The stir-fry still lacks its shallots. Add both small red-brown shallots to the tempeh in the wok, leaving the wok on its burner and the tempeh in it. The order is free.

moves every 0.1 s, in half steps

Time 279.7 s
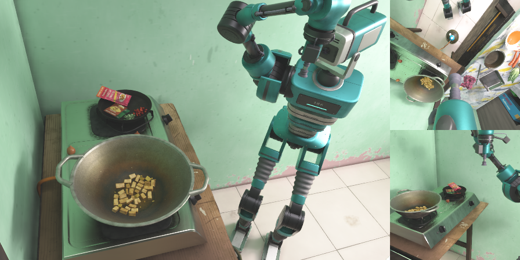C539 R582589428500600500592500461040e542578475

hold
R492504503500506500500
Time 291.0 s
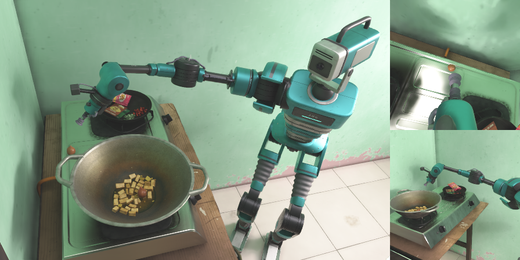C539 R429659445440576475433469567040e509638501

R500542500e497550502
R500542500e497550502
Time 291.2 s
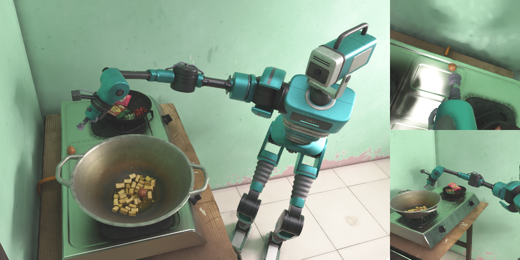C539 R429664445440576475433469567040e509643501

R500542500e497552502
R500538500e497550502
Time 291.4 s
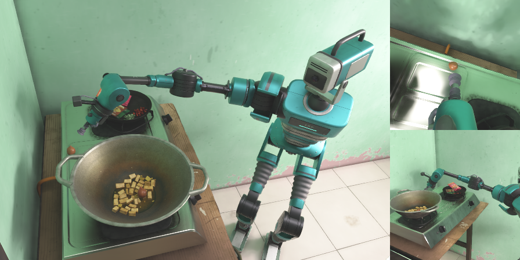C539 R429669445440576475433469567040e508649501

R500530500e497548500
R501518502e497536500
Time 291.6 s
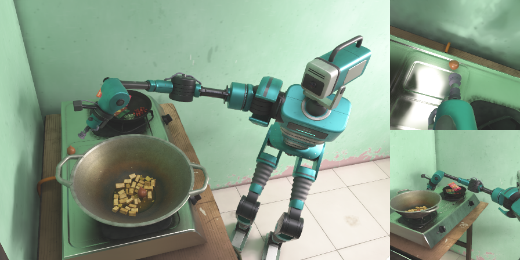C539 R429672445440576475433469567040e508655501

Re501516502
R500498500
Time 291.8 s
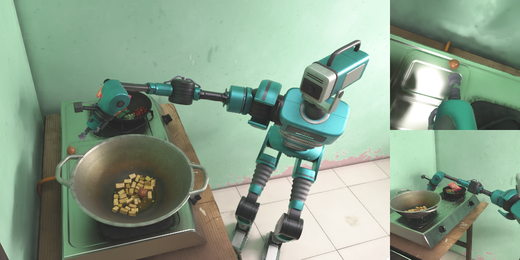C539 R429673445440576475433469567040e508657501

hold
hold
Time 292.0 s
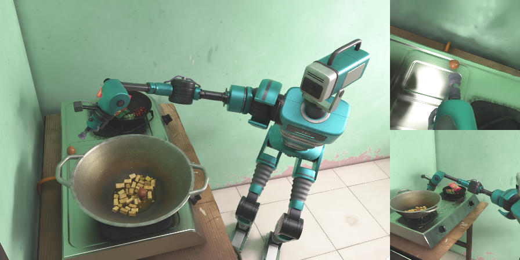C539 R429673445440576475433469567040e508656501

hold
R492508496498500501460
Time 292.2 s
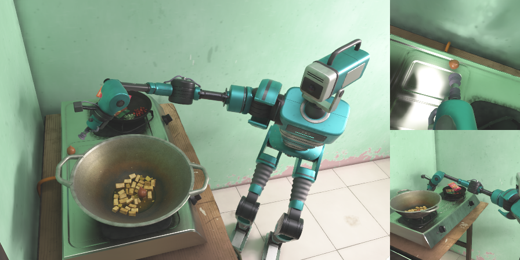C539 R429673445440576475433469567040e508656501

R483518493
R475528489
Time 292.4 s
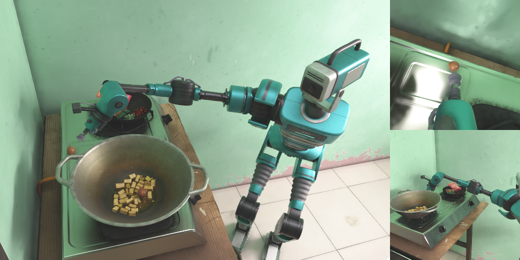C539 R427675444440575474433470568000e508657499

R471536487
R477538489
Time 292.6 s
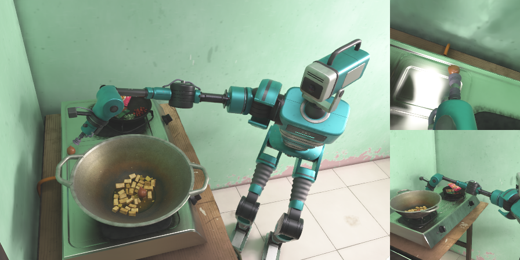C539 R424679443440575474433470568000e508657494

R485536493
R492526496
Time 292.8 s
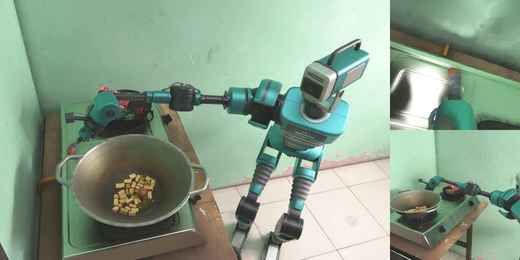C539 R422683442440575474433470568000e508658491

R496518498
R497512500
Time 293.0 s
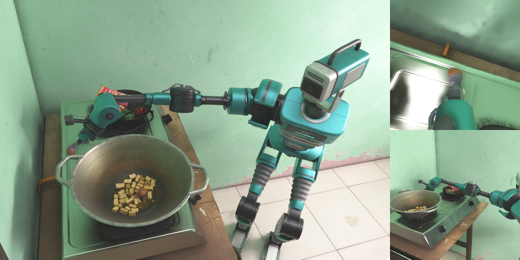C539 R422684442439575474433470568000e508659491

hold
hold
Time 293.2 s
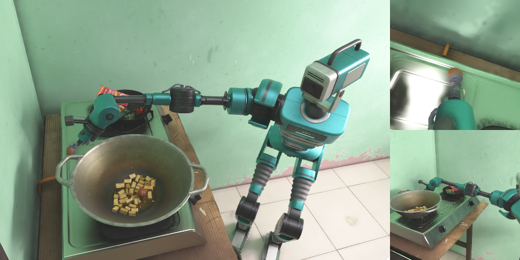C539 R422684442439575474433469568000e508659490

R502490499502500499500
R507472500
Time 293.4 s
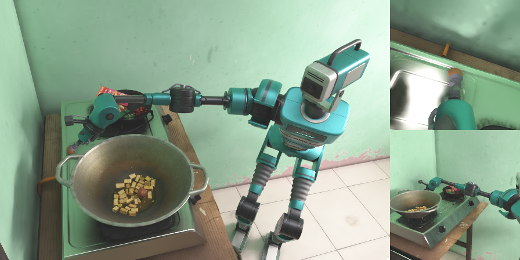C539 R422684441440575474433469568000e508658490

R519446496502498496500
R530424493503498493500
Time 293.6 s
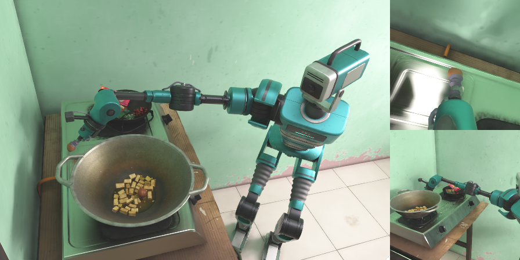C539 R424678441440576474432470567000e508656491

R541412485504498492500
R549410479506496491500
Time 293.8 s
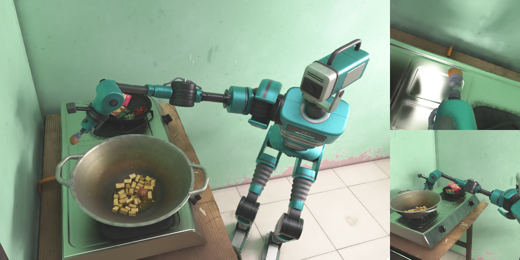C539 R428668440443578475431471566000e509652491

R554414476506496491500
R559418472506496488500
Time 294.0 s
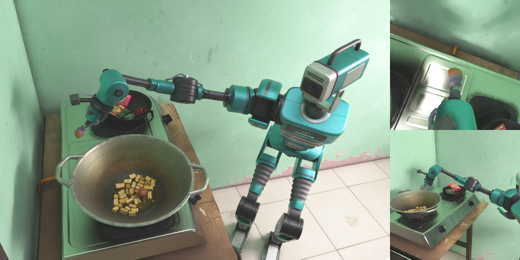C539 R434658437446580475429472564000e510647489

R566426465507494485500
R572436460508492484500
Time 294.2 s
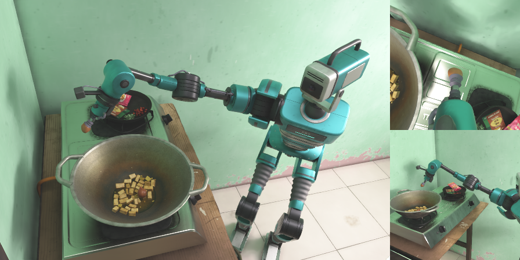C539 R441650433451584476426474562000e511642486

R578456454510492480500
R581478444511492477500
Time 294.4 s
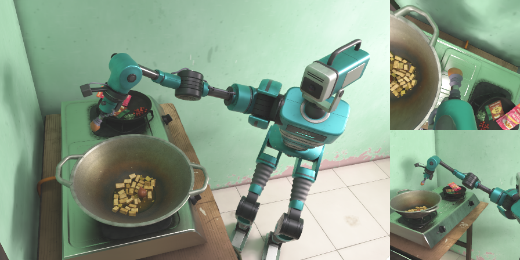C539 R450644428458588478422477558000e514637481

R580506437511490477500
R577530436509490479500
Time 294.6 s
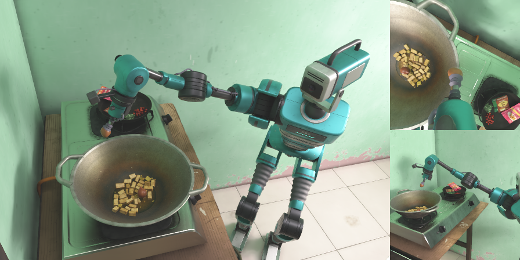C539 R459644421466592480418482555000e516636476

R567550439509494481500
R558562441507494483500
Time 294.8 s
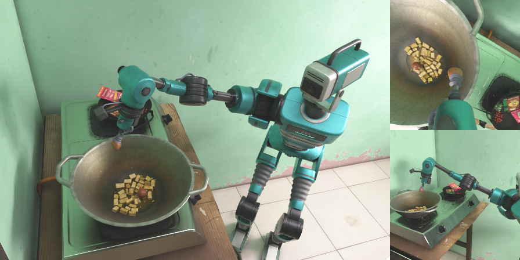C539 R466650414473595483416485552000e517638472

R552568445505494484500
R545570453503496488500
